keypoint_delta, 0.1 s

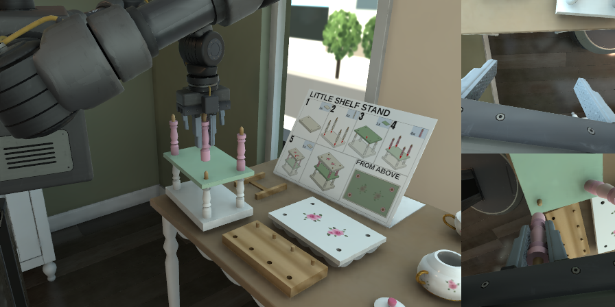R -57 324 856, 1 100 0, 89 -1 46, 21. L -82 402 1223, 9 98 -18, -93 1 -38, 110. Base. Camera 567, 0 38 92, 100 -1 0

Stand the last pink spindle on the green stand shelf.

R507503501517500509481500491 L507503501499499500499500500 B501500499
